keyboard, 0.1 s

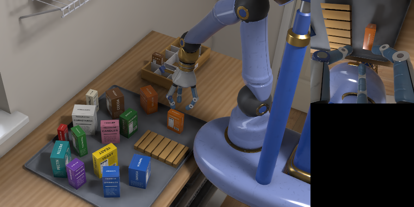R 107 1123 1319, -10 98 -16, 83 17 52, 45, tips 0 -31 147, 26 15 147, -27 15 147. Base. Camera 1273, 1 65 76, 100 -1 0

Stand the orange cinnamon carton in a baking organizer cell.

> d2 f1 i2 e2 l2 x6
